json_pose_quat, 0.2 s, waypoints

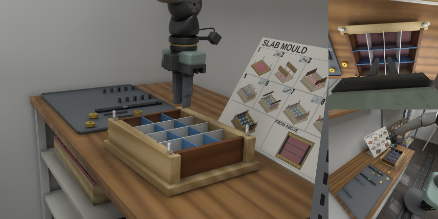R 617 -78 144, 0 0 -100, 10 -99 0, 24. Base. Camera 128 -878 400, 46 84 -29, 88 -48 2
{"arm": {"position": [0.617, -0.078, 0.144], "rotation": [0.001, 0.999, 0.052, 0.000], "gripper": 0.024}, "base": [0.000, 0.000, 0.000]}

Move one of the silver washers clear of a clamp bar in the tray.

{"arm": {"position": [0.626, -0.028, 0.146], "rotation": [0.001, 0.998, 0.065, 0.000]}}
